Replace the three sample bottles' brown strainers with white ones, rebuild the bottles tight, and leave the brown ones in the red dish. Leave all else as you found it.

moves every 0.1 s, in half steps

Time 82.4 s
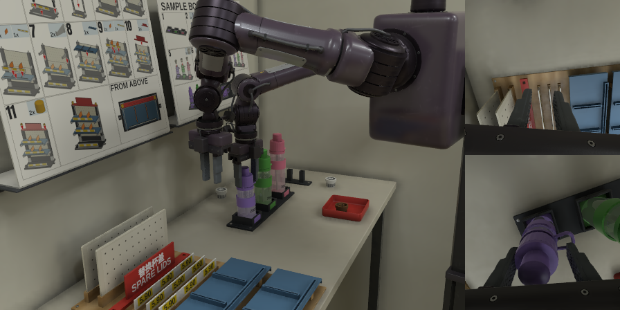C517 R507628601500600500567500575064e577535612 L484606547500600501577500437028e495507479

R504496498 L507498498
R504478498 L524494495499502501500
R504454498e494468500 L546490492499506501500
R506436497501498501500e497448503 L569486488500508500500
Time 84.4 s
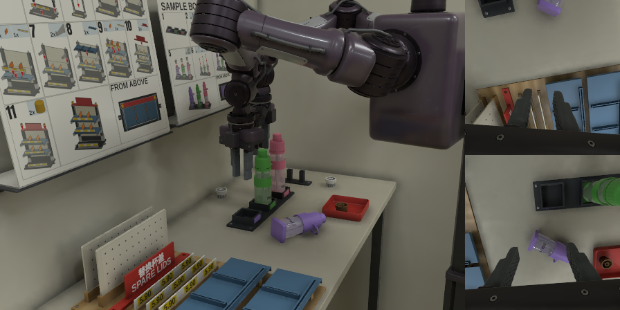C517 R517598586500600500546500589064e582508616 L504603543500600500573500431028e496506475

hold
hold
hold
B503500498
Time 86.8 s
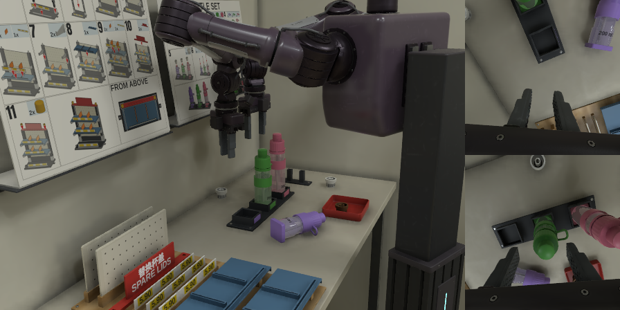C517 R515598630500600500563500577064e585508646 L493603592500600500558500418028e472506527

R526522484500490500500 L489534462500484500500
R529526484500490500500 L487538458500482500500
R526520486500492500500 L490532463500486500500
R520512491 L497520477500492500500
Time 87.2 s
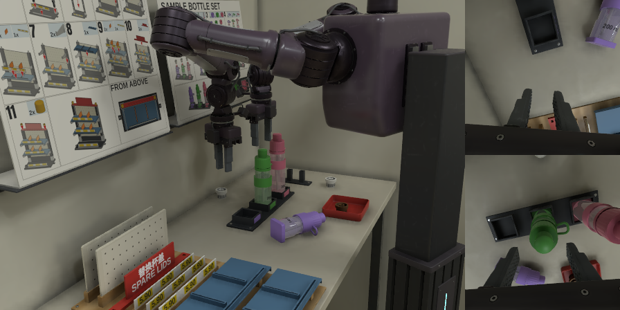C517 R521603627500600500558500581064e587510649 L491611583500600500567500425028e470511520

hold
L503498500
hold
hold
hold
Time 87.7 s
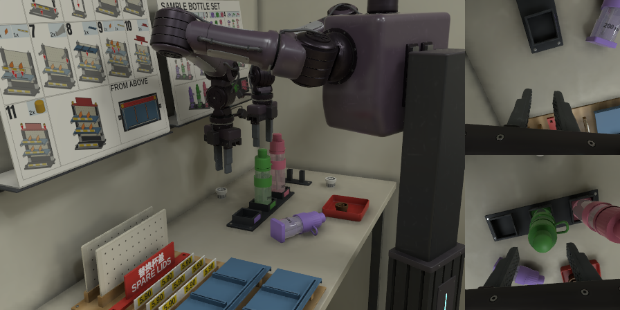C517 R521604627500600500558500581064e588510649 L490611583500600500567500426028e470511519

hold
L501498501
hold
hold
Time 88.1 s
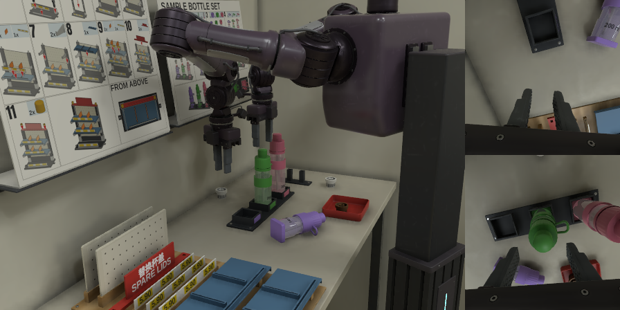C517 R521604627500600500558500581064e588510649 L490611583500600500567500426028e470511519

hold
hold
R503522500
R503548500
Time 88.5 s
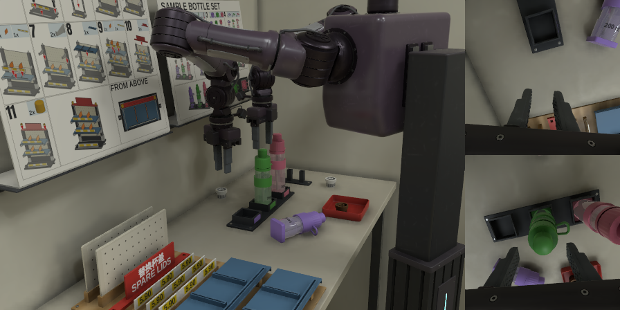C517 R521607627500600500558500581064e587511649 L490611583500600500567500426028e470511519

R504562501
R503564503e489530498
R503552500
R503536497
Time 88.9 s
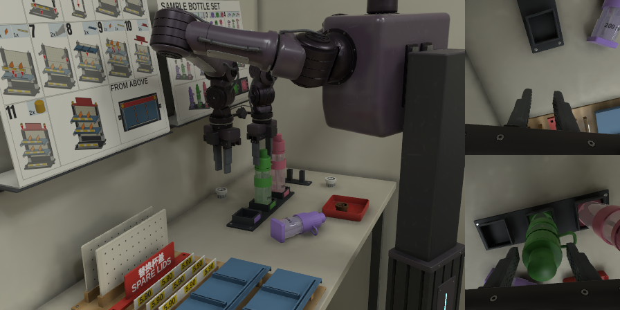C517 R521620627501600500558500581064e585518649 L490612583500600500567500426028e470511519

R504518498
hold
hold
hold
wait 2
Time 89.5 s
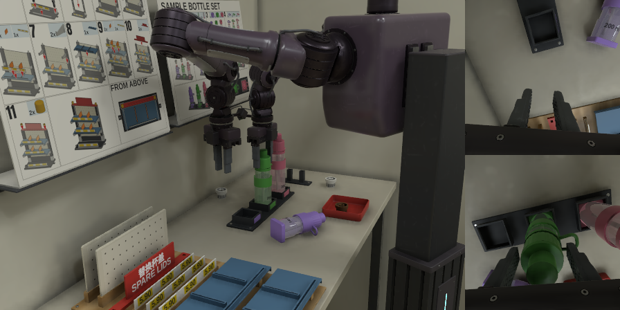C517 R521621627500600500558500581064e585520649 L490611583500600500567500426028e470511519

R503498500
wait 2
R503498500501500501460
R503498500501500501460
R503498500500500500460
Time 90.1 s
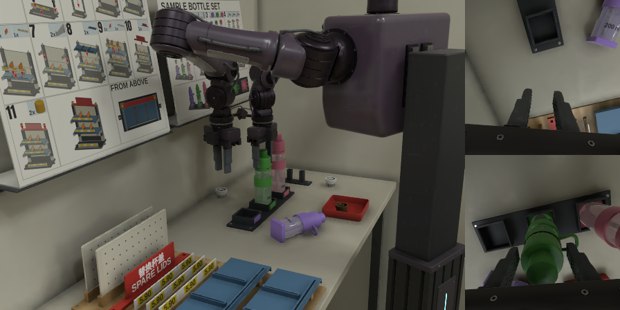C517 R521621628500600500558500581064e585519649 L490611583500600500567500426028e470511519

hold
R504498498500500500460
R504498498500500500460
R503498500499500501490
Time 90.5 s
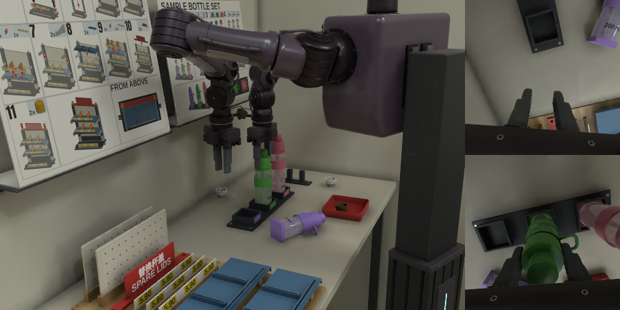C517 R521621627500600500558500581050e585519649 L490611583500600500567500426028e470511519

R503498500499500501490
R504498498500476500490
R504498498500432500500
R503498500500402500500e488472486
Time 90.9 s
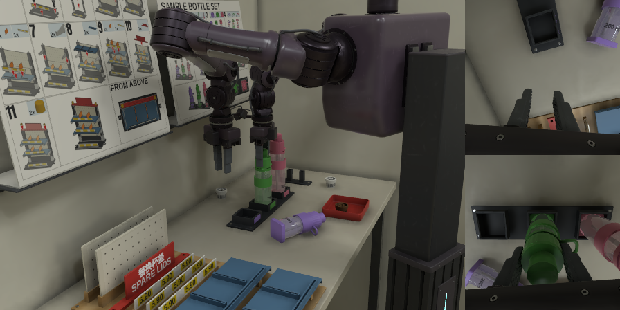C517 R521621628500600500529500596050e585518648 L490611583500600500567500426028e470511519

R504498498500392500500
R504498498500390500500
R504498498500390500500e487466479
R503498500500392500500
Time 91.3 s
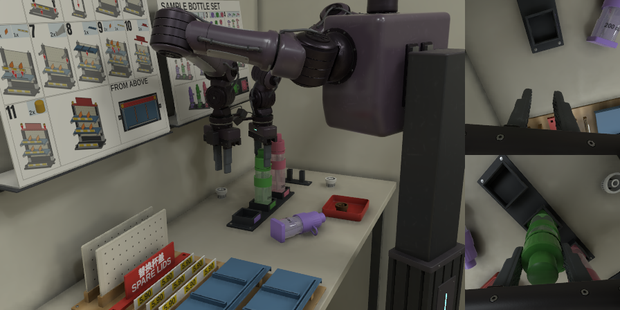C517 R521621628500600500458500591050e582510645 L490612583500600500567500426028e470511519

R504498498500394500500
R506498500500394500500e491486486
R504498501500392500500e494498495
R504498501501392499500e496506499
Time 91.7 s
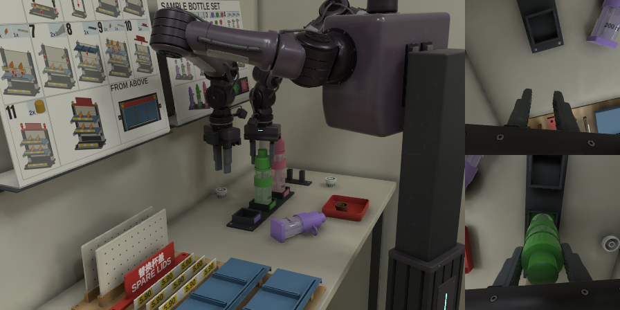C517 R521621627500600500402500521050e581506642 L490611583500600500567500426028e470511519

R504498501501392499500e496502496
R504498501500392500500e496502496
R504498501500392500500e496504499
R503498500503392500500e494504497
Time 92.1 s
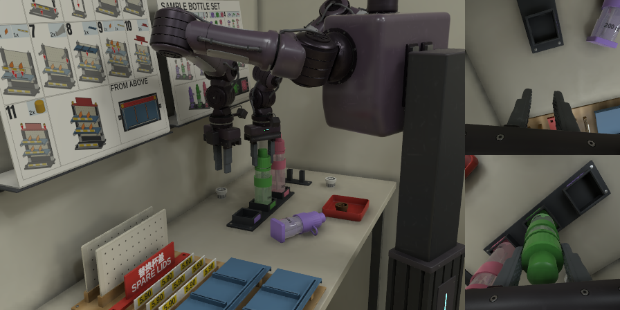C517 R521621627500600499418499443050e581506642 L490611583500600500567500426028e470511519

R503498500503392500500e494502495
R504498501503394500500e496502496
R504498501500392500500e496498496
R504498501500392500500e493498493
